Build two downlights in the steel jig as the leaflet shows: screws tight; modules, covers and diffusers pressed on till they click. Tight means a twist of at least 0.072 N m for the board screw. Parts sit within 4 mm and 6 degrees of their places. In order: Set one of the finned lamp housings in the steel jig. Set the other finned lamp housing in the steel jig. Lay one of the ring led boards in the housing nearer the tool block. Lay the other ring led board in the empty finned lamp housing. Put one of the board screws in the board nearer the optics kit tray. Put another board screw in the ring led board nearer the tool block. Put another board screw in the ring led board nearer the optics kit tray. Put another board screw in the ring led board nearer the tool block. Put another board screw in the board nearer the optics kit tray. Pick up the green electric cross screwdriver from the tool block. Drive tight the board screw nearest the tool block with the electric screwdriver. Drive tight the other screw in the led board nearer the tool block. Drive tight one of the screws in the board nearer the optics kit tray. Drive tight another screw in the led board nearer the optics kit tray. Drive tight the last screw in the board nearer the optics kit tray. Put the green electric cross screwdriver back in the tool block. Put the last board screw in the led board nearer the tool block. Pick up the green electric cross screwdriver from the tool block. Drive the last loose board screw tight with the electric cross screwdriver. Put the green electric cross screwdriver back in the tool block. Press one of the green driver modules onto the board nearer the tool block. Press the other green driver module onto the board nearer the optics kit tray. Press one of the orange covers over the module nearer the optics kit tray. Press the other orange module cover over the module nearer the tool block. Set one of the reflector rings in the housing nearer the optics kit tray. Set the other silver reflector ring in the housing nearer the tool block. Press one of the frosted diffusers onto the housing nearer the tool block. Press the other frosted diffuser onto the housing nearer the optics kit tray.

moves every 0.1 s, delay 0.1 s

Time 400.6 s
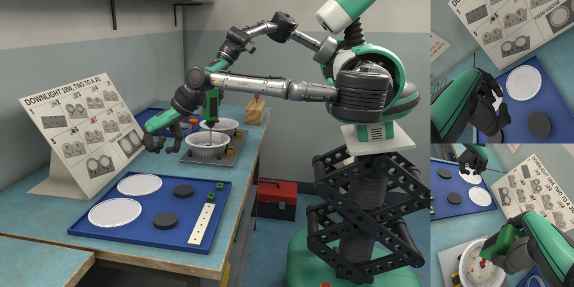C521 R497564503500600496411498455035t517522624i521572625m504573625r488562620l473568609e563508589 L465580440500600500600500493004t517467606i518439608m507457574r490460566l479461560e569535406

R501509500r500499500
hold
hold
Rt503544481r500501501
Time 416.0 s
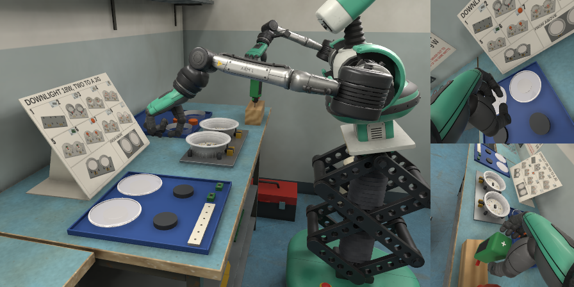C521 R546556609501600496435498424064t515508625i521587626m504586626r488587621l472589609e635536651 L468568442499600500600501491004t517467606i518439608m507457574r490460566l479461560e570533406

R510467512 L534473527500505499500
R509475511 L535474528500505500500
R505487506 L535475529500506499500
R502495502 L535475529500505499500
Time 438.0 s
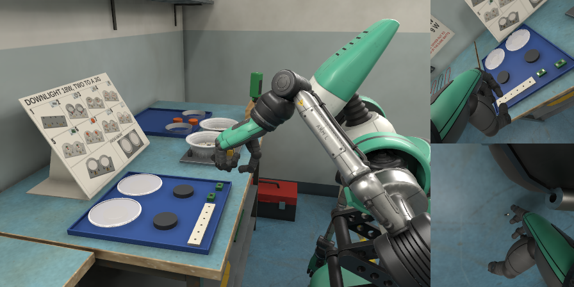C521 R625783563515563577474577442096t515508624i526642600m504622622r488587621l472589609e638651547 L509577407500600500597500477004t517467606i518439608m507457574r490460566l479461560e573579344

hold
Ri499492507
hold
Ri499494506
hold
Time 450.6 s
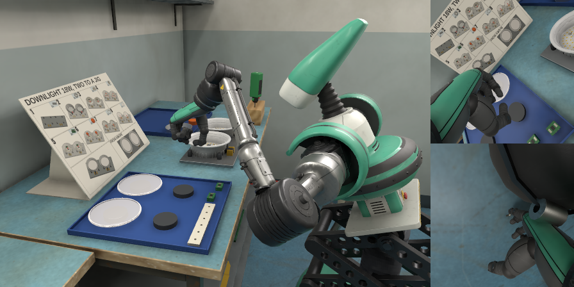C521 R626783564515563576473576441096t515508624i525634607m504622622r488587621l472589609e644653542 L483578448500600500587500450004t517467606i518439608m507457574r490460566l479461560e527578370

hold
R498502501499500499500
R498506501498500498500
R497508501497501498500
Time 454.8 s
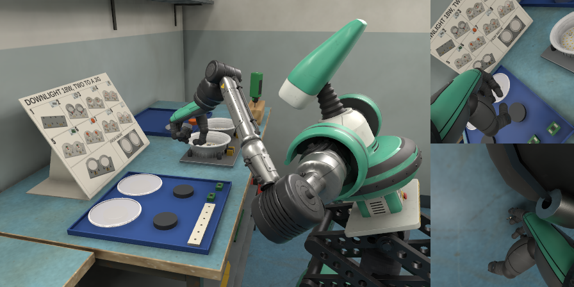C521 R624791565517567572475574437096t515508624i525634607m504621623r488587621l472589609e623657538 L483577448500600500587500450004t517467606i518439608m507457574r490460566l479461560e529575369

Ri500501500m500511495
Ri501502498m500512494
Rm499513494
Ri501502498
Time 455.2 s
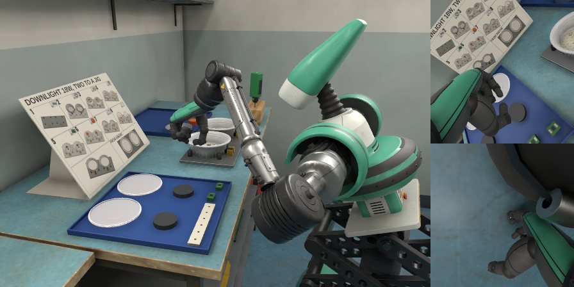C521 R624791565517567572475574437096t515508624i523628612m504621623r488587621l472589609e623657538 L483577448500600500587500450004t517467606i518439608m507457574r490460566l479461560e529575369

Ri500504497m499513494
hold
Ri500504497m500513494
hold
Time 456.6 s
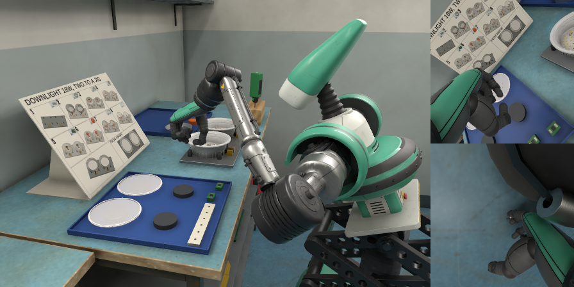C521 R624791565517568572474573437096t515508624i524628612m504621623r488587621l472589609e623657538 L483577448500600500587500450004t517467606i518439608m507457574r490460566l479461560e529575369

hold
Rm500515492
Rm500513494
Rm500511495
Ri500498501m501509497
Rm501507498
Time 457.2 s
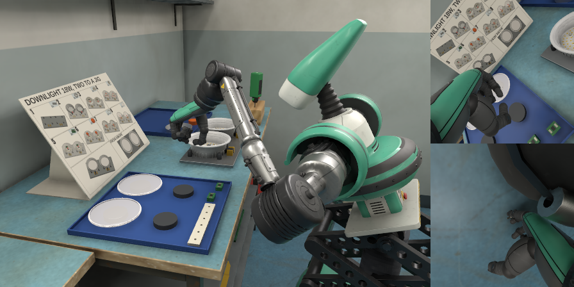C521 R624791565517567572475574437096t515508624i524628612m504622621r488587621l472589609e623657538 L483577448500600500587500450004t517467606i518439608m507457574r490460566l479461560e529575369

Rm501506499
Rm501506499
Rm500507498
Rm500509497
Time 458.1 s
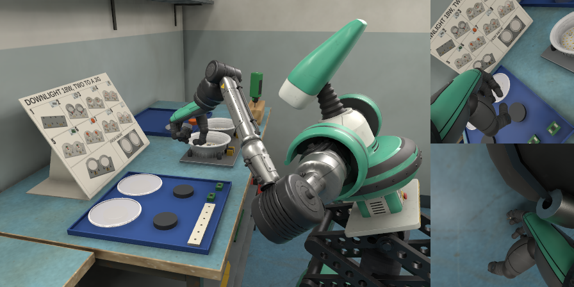C521 R624791565517568572475573437096t515508624i524626613m504620623r488587621l472589609e623657538 L483577448500600500587500450004t517467606i518439608m507457574r490460566l479461560e529575369

Rm500516492
Rm500515493
Rm501513494
R499500498501500500500m501511496
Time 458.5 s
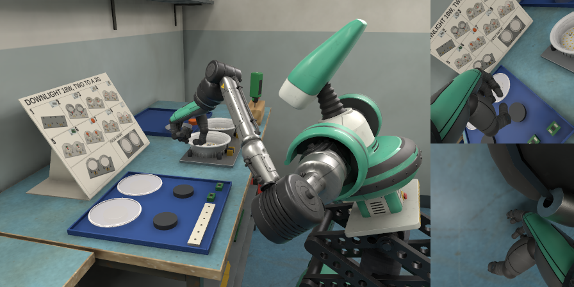C521 R624791565517567572475574437096t515507624i524626613m504622621r488587621l472589609e623657538 L483577448500600500587500450004t517467606i518439608m507457574r490460566l479461560e529575369

R500500498502500500500m501509497
R500499497503500501500m501508498
hold
R500500499503500500500m500509497e498501497
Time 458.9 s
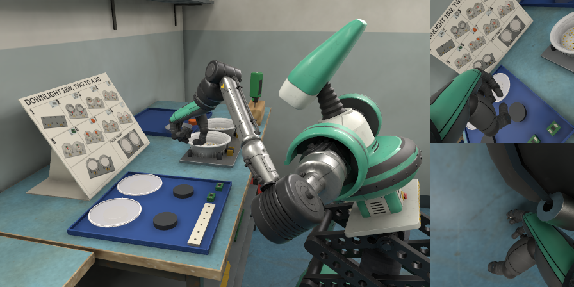C521 R624791565516566573473574439096t515508624i524626613m504621623r488587621l472589609e624657538 L483577448500600500587500450004t517467606i518439608m507457574r490460566l479461560e529575369

R501500499503500500500m499510496e493501496
R501499499503500501500m498511494e496500496
Rm498514492e498500497
R500499500503500500500m499515491
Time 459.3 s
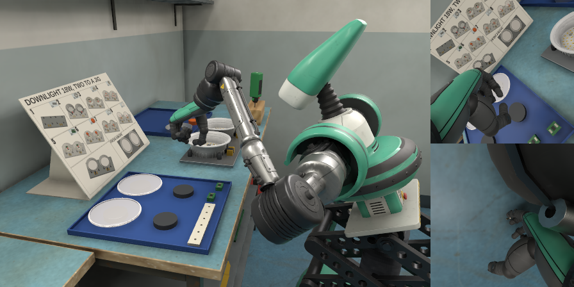C521 R625791564515565574472575440096t515508624i524626613m504620624r488587621l472589609e624657537 L483578448500600500587500450004t517467606i518439608m507457574r490460566l479461560e529576369

Rm499514492
hold
Rm500512495
Ri499499501m500508497
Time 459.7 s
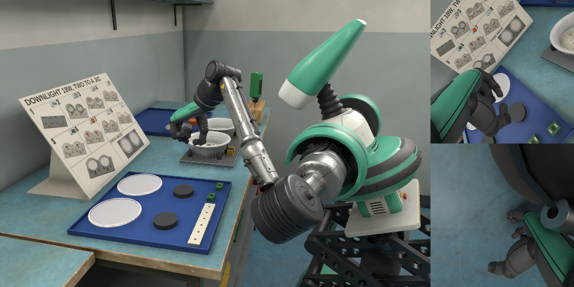C521 R625791565515564575472576441096t515507624i524626613m504623621r488587621l472589609e624657537 L483577448500600500587500450004t517467606i518439608m507457574r490460566l479461560e529576370

Ri499500500m501505500
Rm501503501
R499499499i500501500m501502502
R500498500501500499500m500504500
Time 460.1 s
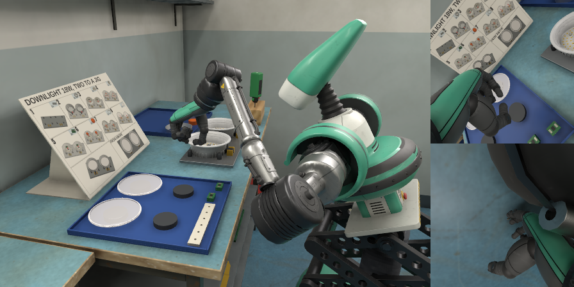C521 R624791564515564575472575441096t515508624i523626613m505620624r488587621l472589609e624657536 L483577448500600500587500450004t517467606i518439608m507457574r490460566l479461560e529576370

Rm499507497
R501497502m498509495
R500497501m498509493
Rm498507493
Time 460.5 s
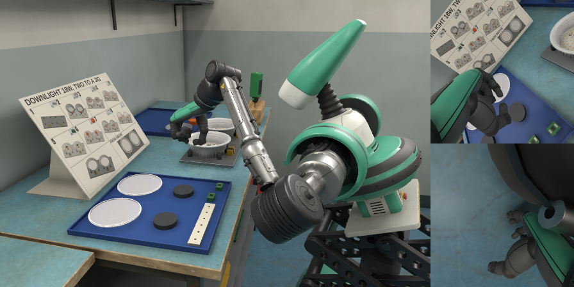C521 R625790564515564575472576441096t515508624i524627613m504624622r488587621l472589609e628657537 L483577448500600500587500450004t517467606i518439608m507457574r490460566l479461560e529576370

Rm499505494
Rm501498500
Rm501494504
Rm501493506
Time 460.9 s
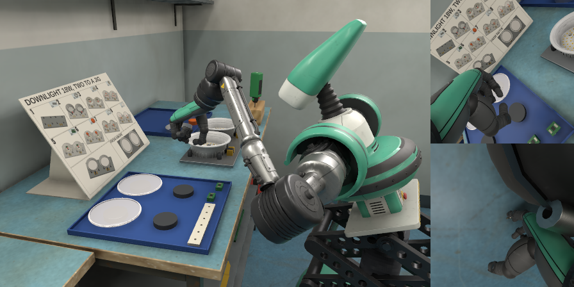C521 R624790564516564576473576441096t515508624i524627613m502629616r488587621l472589609e630657537 L483577448500600500587500450004t517467606i518439608m507457574r490460566l479461560e529576370

hold
Rm501498502
hold
hold
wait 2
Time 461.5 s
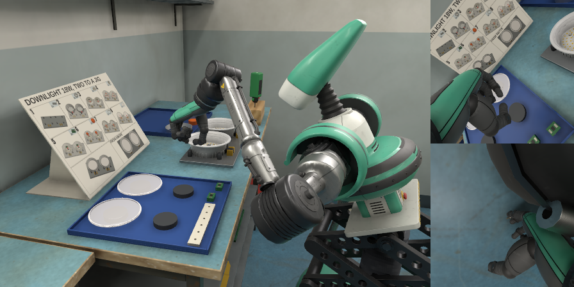C521 R625790564516564576473576442096t515508624i524627613m504622622r488587621l472589609e630657537 L483577448500600500587500450004t517467606i518439608m507457574r490460566l479461560e529576370

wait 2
R500499500
hold
R501498500
hold
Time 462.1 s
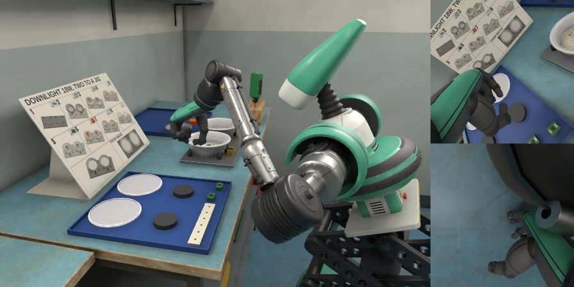C521 R624790564516564576473576441096t515508624i524627613m504622622r488587621l472589609e630657537 L483577448500600500587500450004t517467606i518439608m507457574r490460566l479461560e529576370

hold
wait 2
Ri500496503
hold
hold
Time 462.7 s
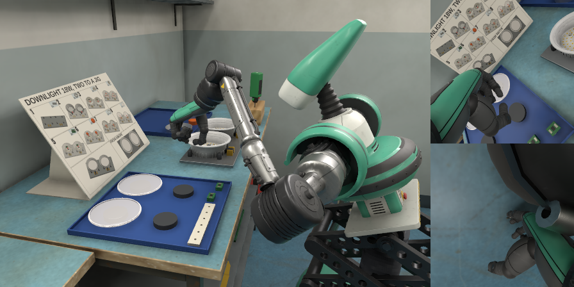C521 R625789564516564576473576441096t515508624i524626613m504622622r488587621l472589609e632657537 L483577448500600500587500450004t517467606i518439608m507457574r490460566l479461560e529576370

hold
hold
R500500500
hold
hold
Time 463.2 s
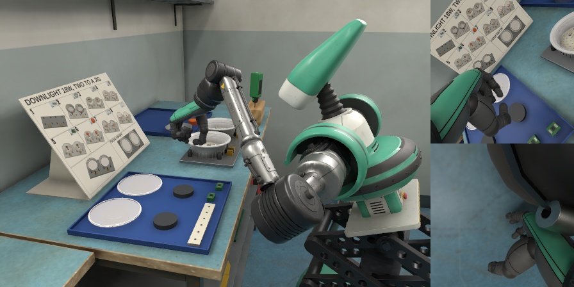C521 R625789564516564576473576441096t515507624i523623616m504622622r488587621l472589609e632657537 L483577448500600500587500450004t517467606i518439608m507457574r490460566l479461560e529576370

hold
Rm500496501
hold
Rm500497501
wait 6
R501500499498505500500
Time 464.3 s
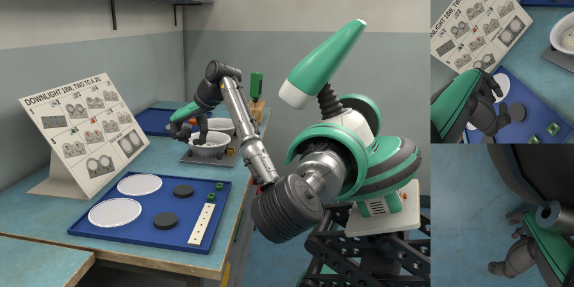C521 R625789564516564576473576441096t515507624i523623616m504618623r488587621l472589609e631657537 L483577448500600500587500450004t517467606i518439608m507457574r490460566l479461560e529576370

R502501498497510501500
R503501498497511501500
R502501498497509501500
R501500499
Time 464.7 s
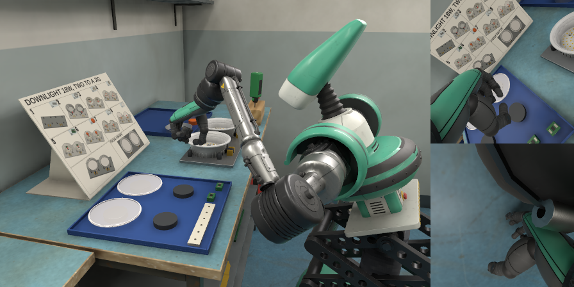C521 R626790563523566571466574442096t515507624i523623616m504618623r488587621l472589609e631657538 L483577448500600500587500450004t517467606i518439608m507457574r490460566l479461560e529576370

R500500499
hold
hold
hold
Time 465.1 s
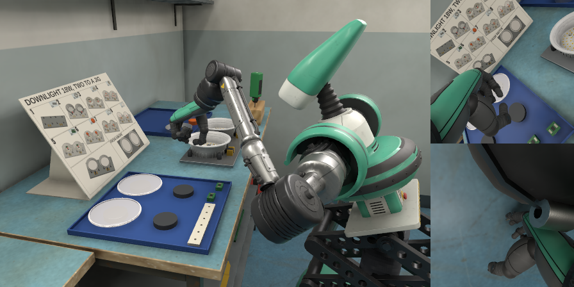C521 R626790563525567569463573443096t515507624i523623616m504618623r488587621l472589609e632656538 L483577448500600500587500450004t517467606i518439608m507457574r490460566l479461560e529576370

R500500500
R500501500
R500502500
hold
R501501500
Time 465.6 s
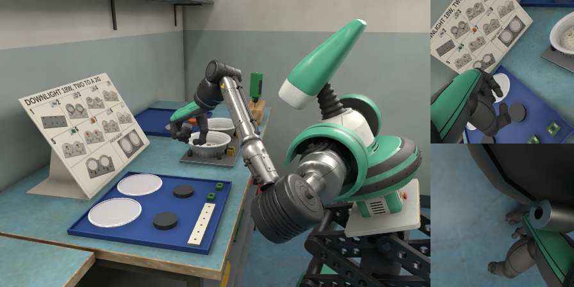C521 R626791563525567569463573442096t515507624i523623616m504618623r488587621l472589609e630657538 L483577448500600500587500450004t517467606i518439608m507457574r490460566l479461560e529576370

hold
hold
R500500500
hold
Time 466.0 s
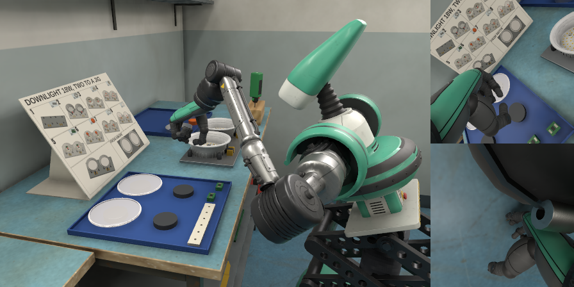C521 R626791563525567569463573443096t515507624i523623616m504618623r488587621l472589609e628657538 L483577448500600500587500450004t517467606i518439608m507457574r490460566l479461560e529576370

hold
hold
hold
R500501500
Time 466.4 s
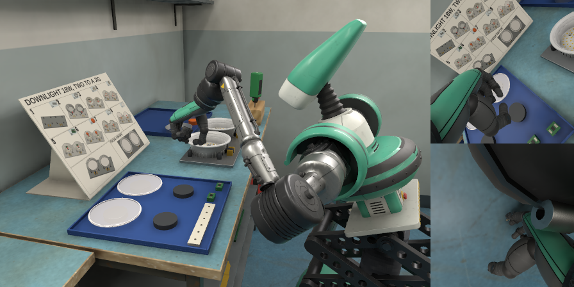C521 R626791563525567569463573443096t515507624i523623616m504618623r488587621l472589609e628657538 L483577448500600500587500450004t517467606i518439608m507457574r490460566l479461560e529576370

hold
Re491500499
hold
R500500499
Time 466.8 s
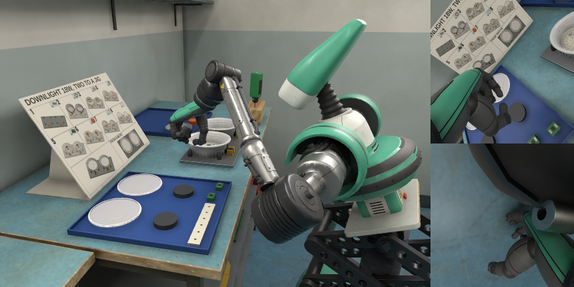C521 R626791563525567570463573443096t515507624i524623616m504618623r488587621l472589609e625657537 L483577448500600500587500450004t517467606i518439608m507457574r490460566l479461560e529576370

hold
R500500500
hold
hold
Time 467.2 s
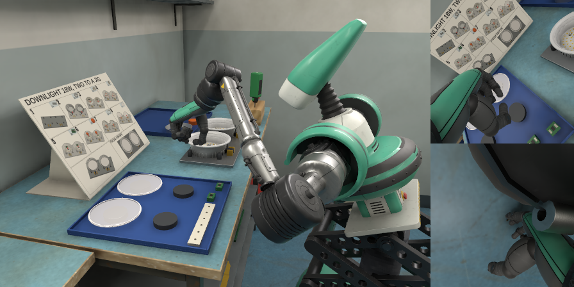C521 R626791563525567569463573443096t515507624i524623616m504618623r488587621l472589609e624657537 L483577448500600500587500450004t517467606i518439608m507457574r490460566l479461560e529575369

hold
hold
Re494500499
hold
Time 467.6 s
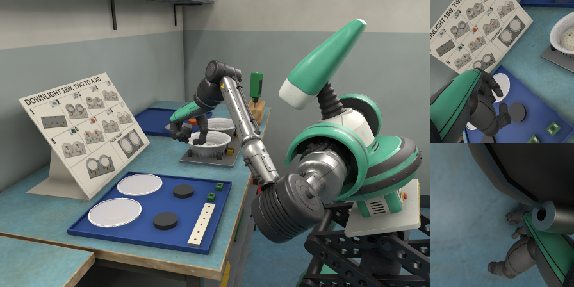C521 R626791563525567569463573443096t515507624i524623616m504618623r488587621l472589609e624657537 L483577448500600500587500450004t517467606i518439608m507457574r490460566l479461560e529575369

Re491500499
hold
hold
hold
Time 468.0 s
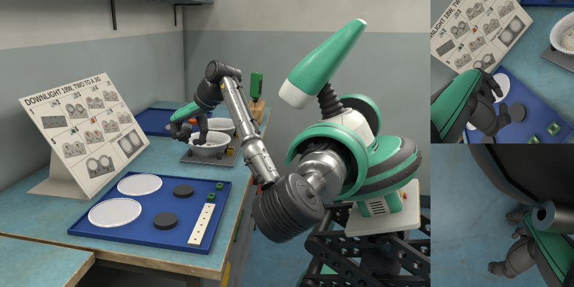C521 R626791563525567570463573443096t515507624i524623616m504618623r488587621l472589609e621657537 L483577448500600500587500450004t517467606i518439608m507457574r490460566l479461560e530575369

hold
hold
hold
hold
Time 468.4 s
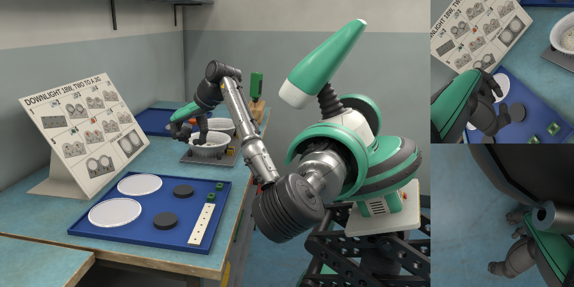C521 R626791563525567569463573443096t515507624i524623616m504618623r488587621l472589609e621657537 L483577448500600500587500450004t517467606i518439608m507457574r490460566l479461560e530575369

R500500499
hold
hold
hold
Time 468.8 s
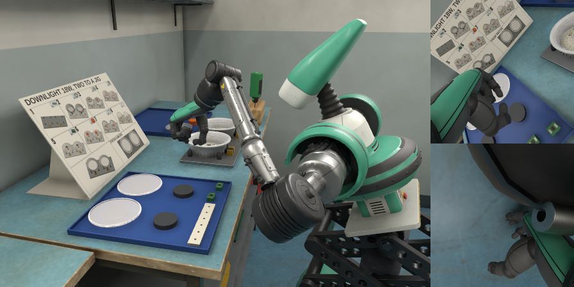C521 R626791563525567569463573443096t515507624i524623616m504618623r488587621l472589609e621657537 L483577448500600500587500450004t517467606i518439608m507457574r490460566l479461560e530575369

hold
hold
R500500501e505500501
Re509500502
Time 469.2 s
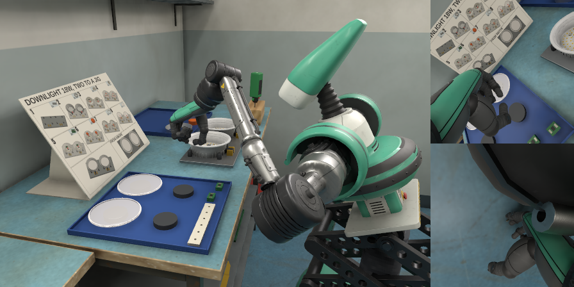C521 R626791563525567569463573443096t515507624i524623616m504618623r488587621l472589609e621657537 L483577448500600500587500450004t517467606i518439608m507457574r490460566l479461560e530575369

R500499501
R500498500e515499503
R500497500
hold
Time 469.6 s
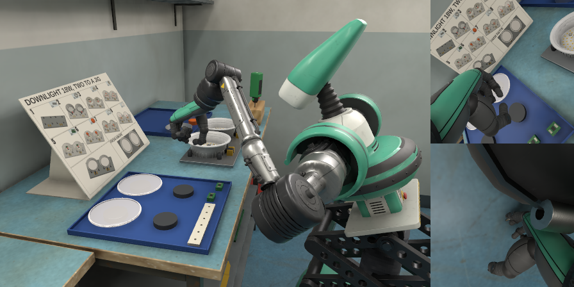C521 R626791563526567569463573443096t515507624i524623616m504618623r488587621l472589609e625657538 L483577448500600500587500450004t517467606i518439608m507457574r490460566l479461560e530575369

R499498500
R500498500
hold
hold
